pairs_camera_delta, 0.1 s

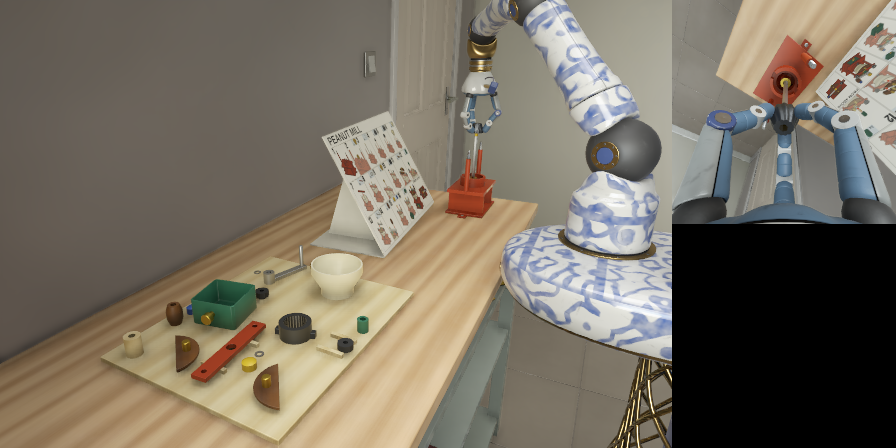R 388 -266 1360, 5 93 36, -91 -11 39, 27, tips 0 -21 146, 18 11 145, -19 12 145. Base. Camera 475, -2 -94 -35

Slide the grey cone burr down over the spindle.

position x=+1 y=+0 z=+0 grip=-15 thumb thumb_x=+0 thumb_y=+8 thumb_z=-4 index index_x=-9 index_y=-7 index_z=-4 middle middle_x=+10 middle_y=-7 middle_z=-5
